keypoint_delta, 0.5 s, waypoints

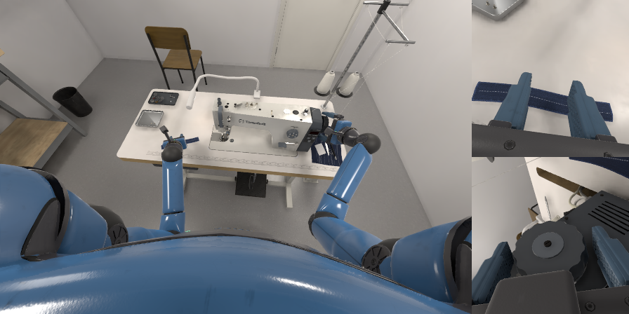R 401 586 513, -23 51 83, -6 84 -53, 94. L -301 683 510, -23 56 79, 96 0 29, 43. Camera 744, 0 86 50, 100 0 0

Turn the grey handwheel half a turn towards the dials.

R505463539493627438490525405 L501499502499502498499502497
